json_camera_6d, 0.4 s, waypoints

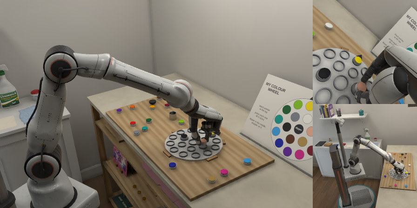R 194 144 1357, 8 89 44, 80 -32 51, 12, tips 21 43 176, 22 88 178, 9 64 89, -15 61 79, -31 60 72. Base. Camera 805, -7 -90 -44
{"arm": {"position": [0.194, 0.144, 1.357], "rotation": [-0.595, -0.313, 0.740, 0.800, -0.320, 0.508], "gripper": 0.012, "thumb": [0.021, 0.043, 0.176], "index": [0.022, 0.088, 0.178], "middle": [0.009, 0.064, 0.089], "ring": [-0.015, 0.061, 0.079], "little": [-0.031, 0.060, 0.072]}, "base": [0.000, 0.000, 0.000]}

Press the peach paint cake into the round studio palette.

{"arm": {"position": [0.195, 0.161, 1.367], "rotation": [-0.595, -0.313, 0.740, 0.800, -0.319, 0.508], "gripper": 0.000, "thumb": [0.024, 0.066, 0.169], "index": [0.025, 0.065, 0.170], "middle": [0.009, 0.063, 0.089], "ring": [-0.015, 0.061, 0.080], "little": [-0.030, 0.059, 0.072]}, "base": [0.000, 0.000, 0.000]}
